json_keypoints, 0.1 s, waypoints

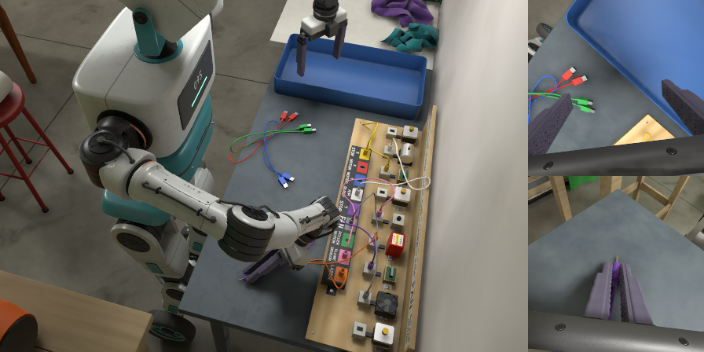R 325 -228 17, -58 -42 -70, -59 81 0, 11. L 359 420 177, 0 0 -100, 65 76 0, 128. Base. Camera 485 -726 1124, -15 58 -80, 97 26 1
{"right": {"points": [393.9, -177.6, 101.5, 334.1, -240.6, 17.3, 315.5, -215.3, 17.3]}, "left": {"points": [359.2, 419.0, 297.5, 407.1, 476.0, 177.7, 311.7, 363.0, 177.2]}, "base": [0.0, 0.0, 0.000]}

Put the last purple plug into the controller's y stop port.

{"right": {"points": [396.0, -176.5, 104.4, 333.3, -234.5, 19.4, 321.4, -218.1, 19.4]}, "left": {"points": [359.0, 418.0, 297.2, 407.3, 475.3, 177.8, 312.2, 362.1, 176.5]}, "base": [0.3, 0.0, 0.000]}
